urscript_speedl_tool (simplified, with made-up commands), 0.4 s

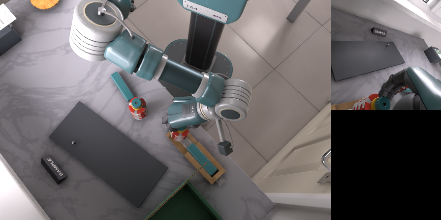R 40 842 176, 1 100 0, -100 1 -1, 23, tips 15 27 124, 24 64 125, 6 66 125, -10 42 56, -22 42 51. Camera 981, -1 97 25, 100 1 0

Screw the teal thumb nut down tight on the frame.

speedl(in_tool([0.001, 0.002, 0.002, 0.01, 0.00, -1.99]), a=5)
rq_move(166)
set_thumb([0.000, -0.006, 0.000])
set_index([0.000, 0.017, 0.000])
set_middle([0.000, 0.011, 0.000])
set_ring([0.001, -0.004, 0.016])
set_little([0.000, 0.000, 0.007])
